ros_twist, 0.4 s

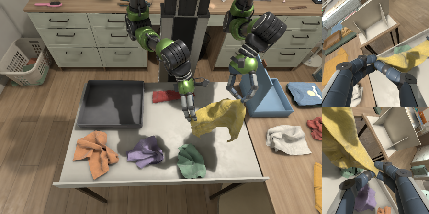R 484 -29 282, 77 19 -61, 63 -41 66, 0, tips 0 -3 146, 12 6 148, -12 5 147. L 465 135 363, 78 0 -63, -37 -81 -46, 0, tips 0 6 142, 12 -6 144, -12 -6 145. Base. Camera 828 -177 868, -55 5 -83, 4 100 3

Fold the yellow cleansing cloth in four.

right_twist: {linear: {x: -0.026, y: -0.008, z: 0.009}, angular: {x: -0.29, y: -0.07, z: 0.05}}
right_gripper: {position: 0.000}
right_thumb: {thumb_x: 0.000, thumb_y: 0.000, thumb_z: 0.000}
right_index: {index_x: 0.000, index_y: 0.000, index_z: 0.000}
right_middle: {middle_x: 0.000, middle_y: 0.000, middle_z: 0.000}
left_twist: {linear: {x: -0.012, y: 0.013, z: -0.039}, angular: {x: 0.47, y: -0.07, z: -0.36}}
left_gripper: {position: 0.000}
left_thumb: {thumb_x: 0.000, thumb_y: 0.000, thumb_z: 0.000}
left_index: {index_x: 0.000, index_y: 0.000, index_z: 0.000}
left_middle: {middle_x: 0.000, middle_y: 0.000, middle_z: 0.000}
cmd_vel: {linear: {x: 0.000, y: 0.000}, angular: {z: 0.000}}
